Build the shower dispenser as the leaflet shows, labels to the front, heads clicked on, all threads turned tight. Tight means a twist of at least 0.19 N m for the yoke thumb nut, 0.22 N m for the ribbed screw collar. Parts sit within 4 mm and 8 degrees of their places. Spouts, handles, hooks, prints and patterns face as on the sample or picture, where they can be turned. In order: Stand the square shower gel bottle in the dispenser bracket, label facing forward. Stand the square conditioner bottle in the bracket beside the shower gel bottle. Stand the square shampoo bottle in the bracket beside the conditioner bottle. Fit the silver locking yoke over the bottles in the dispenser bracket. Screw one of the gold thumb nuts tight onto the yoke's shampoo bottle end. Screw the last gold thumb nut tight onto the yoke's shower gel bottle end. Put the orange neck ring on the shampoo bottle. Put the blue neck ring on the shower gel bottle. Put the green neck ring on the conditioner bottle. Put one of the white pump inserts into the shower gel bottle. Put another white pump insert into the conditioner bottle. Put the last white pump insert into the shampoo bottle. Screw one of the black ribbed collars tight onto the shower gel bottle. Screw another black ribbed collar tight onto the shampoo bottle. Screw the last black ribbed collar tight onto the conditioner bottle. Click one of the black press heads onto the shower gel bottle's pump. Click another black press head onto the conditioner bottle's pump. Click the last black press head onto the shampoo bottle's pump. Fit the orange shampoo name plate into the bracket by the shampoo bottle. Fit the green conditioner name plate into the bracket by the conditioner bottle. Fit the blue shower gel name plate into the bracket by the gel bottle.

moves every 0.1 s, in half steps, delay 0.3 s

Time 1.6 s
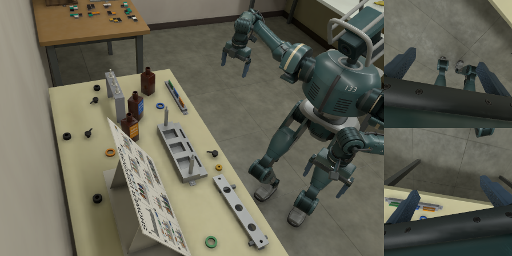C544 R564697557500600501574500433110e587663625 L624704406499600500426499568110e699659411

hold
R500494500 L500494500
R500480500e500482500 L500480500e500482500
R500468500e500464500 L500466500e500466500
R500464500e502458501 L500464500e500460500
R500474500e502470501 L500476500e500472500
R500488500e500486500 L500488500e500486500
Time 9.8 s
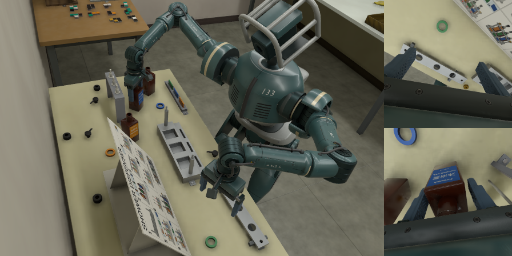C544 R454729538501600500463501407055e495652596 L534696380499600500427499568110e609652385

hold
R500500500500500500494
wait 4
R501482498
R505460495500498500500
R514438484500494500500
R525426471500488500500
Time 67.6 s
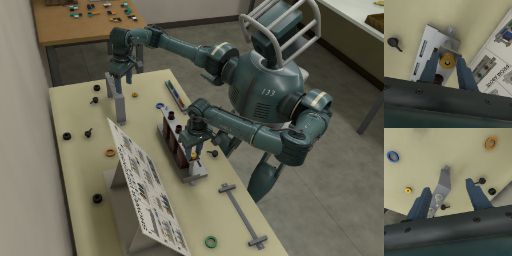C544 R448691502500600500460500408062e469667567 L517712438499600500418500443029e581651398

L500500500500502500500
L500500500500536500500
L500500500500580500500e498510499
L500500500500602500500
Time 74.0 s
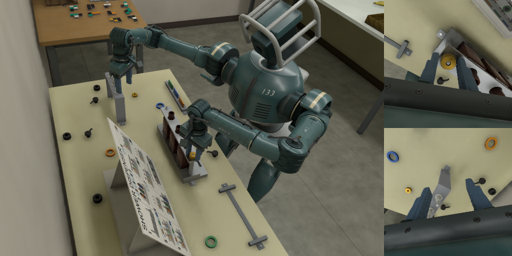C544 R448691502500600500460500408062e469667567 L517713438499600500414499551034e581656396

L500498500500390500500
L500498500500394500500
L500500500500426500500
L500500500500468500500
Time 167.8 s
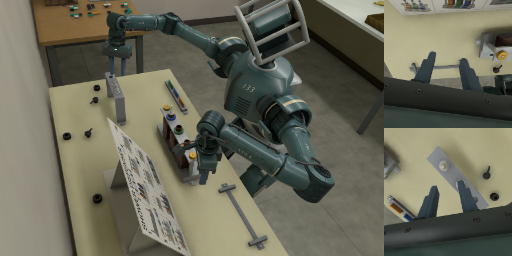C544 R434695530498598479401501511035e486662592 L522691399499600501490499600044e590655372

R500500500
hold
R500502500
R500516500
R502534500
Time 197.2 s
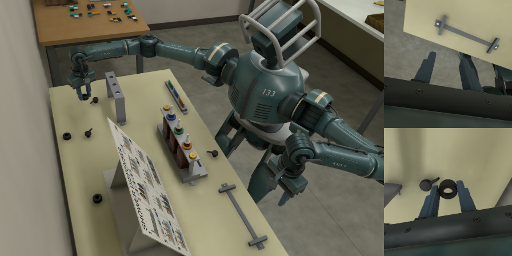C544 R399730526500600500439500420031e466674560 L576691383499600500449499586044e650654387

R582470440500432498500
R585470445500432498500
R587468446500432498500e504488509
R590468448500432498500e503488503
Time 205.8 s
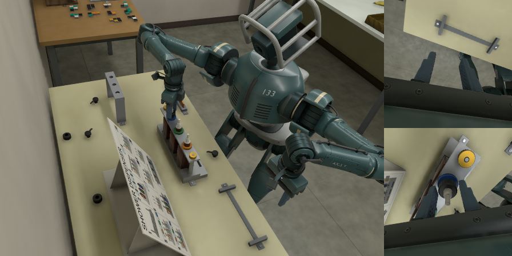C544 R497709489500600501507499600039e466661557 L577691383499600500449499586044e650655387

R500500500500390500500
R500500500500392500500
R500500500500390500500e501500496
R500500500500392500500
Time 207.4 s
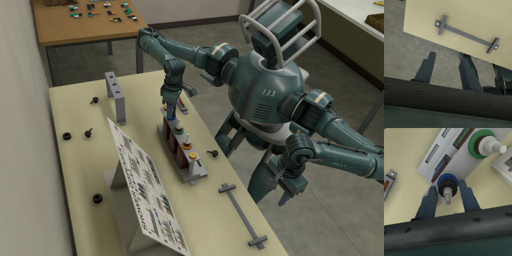C544 R497708489500600500494500400039e465665556 L577691383499600500449499586044e650654387

R500500500500390500500
R500500498500392500500e500500498
R500500498500392502500
R500500500500390502500
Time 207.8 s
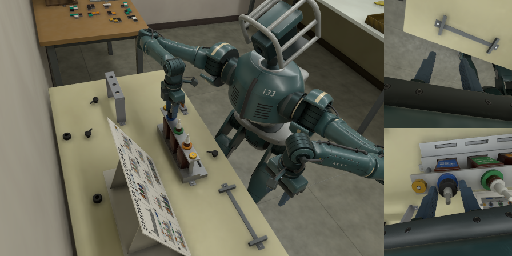C544 R497708489501600500575500434039e465667556 L576691383499600500449499586044e650654387

R500500500500398500500
R500500500500436500500
R500500500500476500500
hold
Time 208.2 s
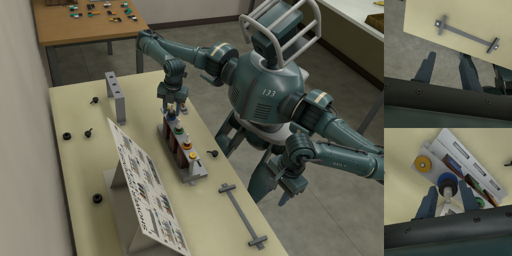C544 R497708489500600500600500498039e465667555 L577691383499600500449499586044e650655387

hold
R500500500500502500461
hold
hold
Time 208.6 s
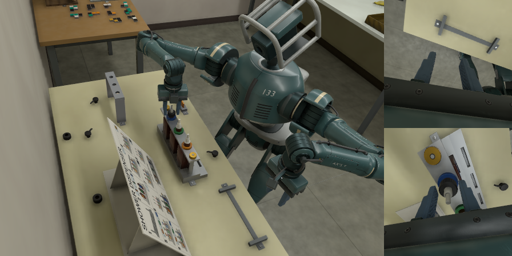C544 R497708489500600500598499518039e465668555 L577691383499600500449499586044e650655387

hold
R500500500500506500500
R500500500500544500500e501492504
R500500500500586500500
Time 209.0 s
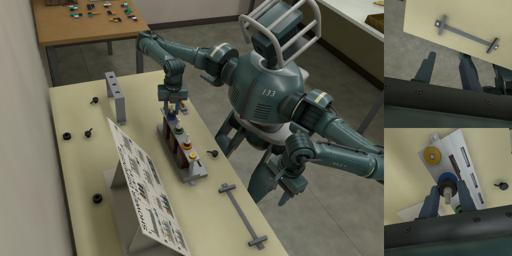C544 R497708489500600500599499517032e465668555 L576691383499600500449499586044e650655387

R500500500500606500500
R500500500500608500500
R500500500500608500500
R500500500500608498500e503490503
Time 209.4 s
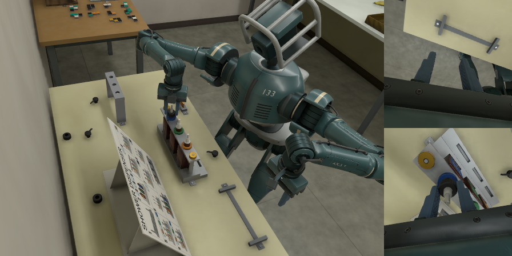C544 R497708489500600500594500465032e465667556 L577691383499600500449499586044e650655387

R500500500500610498500
R500500500500610500500
R502500500500610500500
R501500498500608498500
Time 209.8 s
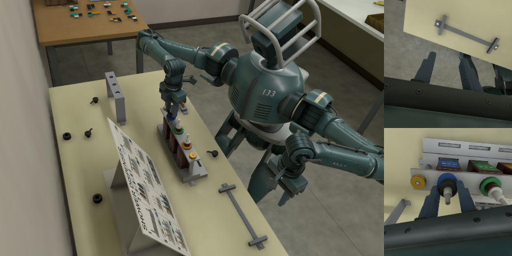C544 R496708489500600500549500413032e465665556 L576691383499600500449499586044e650654387

R500500498498608499500e503492505
R500500500498610500500
R502500500498610500500
R500500500498610500500
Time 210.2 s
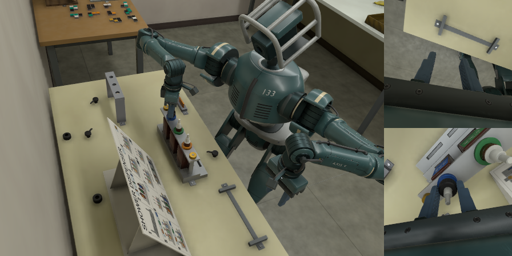C544 R496708489500600501471501404032e465664556 L576691383499600500449499586044e650655387

R500500498498608499500e503494503
R500500498500608500500
R500500498500610500500
R500500500498608500500
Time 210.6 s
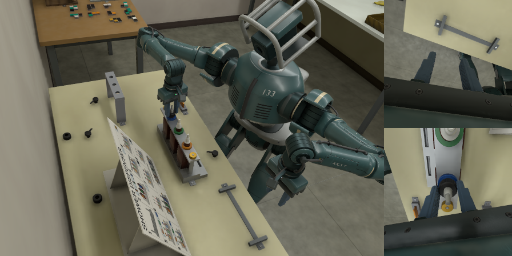C544 R497709489500600501406501465032e465663556 L576691383499600500449499586044e650655387

R500500500498610500500e503492505
R500500500498610500500
R500500498500610500500
R500500498500610500500
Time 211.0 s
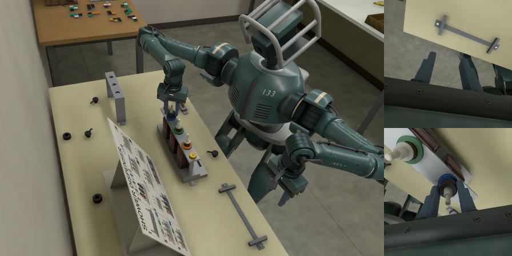C544 R497709489501600501406500534032e466662557 L576691383499600500449499586044e650655387

R500500500500610500500e502492501
R500500500500608502500
R500500500500608502500
R498500500500610500500
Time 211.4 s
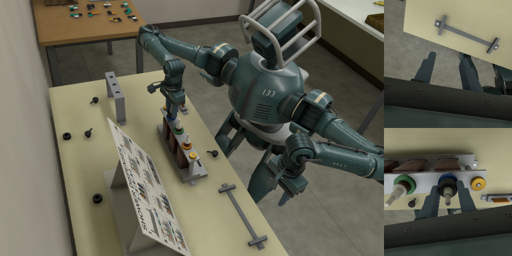C544 R497709489501600501461500592032e466661557 L576691383499600500449499586044e650655387

R498500500500612500500e503490503
R498500500500602500500
R500500500500564502500
R500500500500524502500
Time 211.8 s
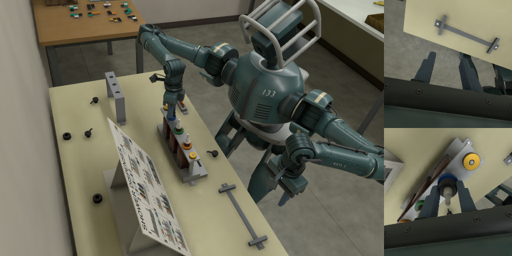C544 R497709489501600501540499592032e466660557 L576691383499600500449499586044e650655387

hold
hold
R500500500500500500510
R500500500500500500507
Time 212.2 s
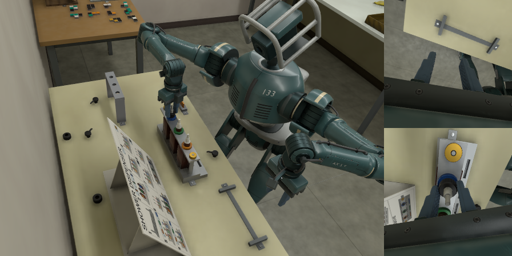C544 R497709489501600500571499570032e466660557 L577691383499600500449499586044e650655387

hold
hold
R500500500500494500500
R500500500500458500500
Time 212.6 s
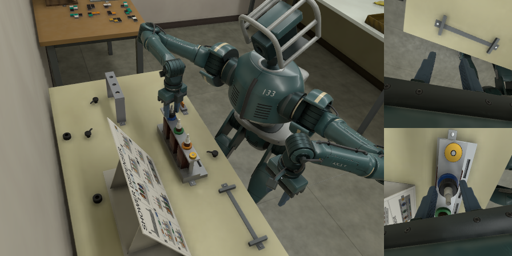C544 R497709489501600500571499570042e466660557 L576691383499600500449499586044e650655387

R498502500500418500500
R498502500500398500500
R500500500500402500500
R500500500500438502500
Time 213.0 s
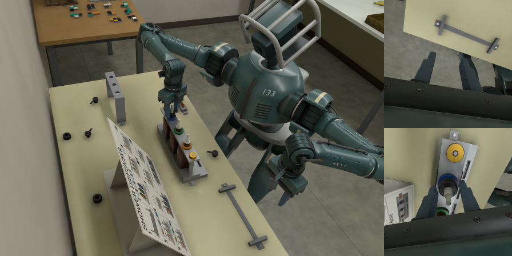C544 R497709489501600500555499584039e466660557 L577691383499600500449499586044e650655387

R500500500500476502500
R500500500500496500500
hold
R500500500500500500461
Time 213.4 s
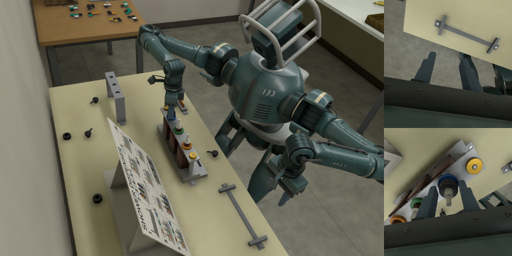C544 R496709489500600501502499600039e466661557 L577691383499600500449499586044e650655387

hold
hold
hold
R500500500500504500500
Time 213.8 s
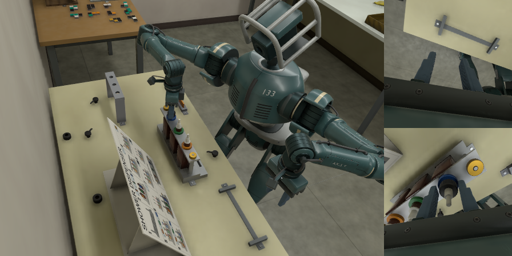C544 R496709489500600501501499600032e466661557 L577691383499600500449499586044e650655387

R500500500500516500500e502490501
R500500500500530500500
R500500500500534500500
R500500500500528500500
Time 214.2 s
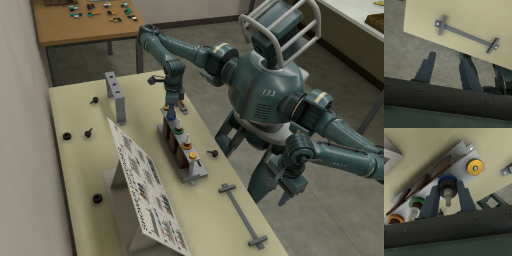C544 R496709489500600501505499600032e466661557 L576691383499600500449499586044e650655387

R500500500500518500500
hold
hold
R500500500500504500518
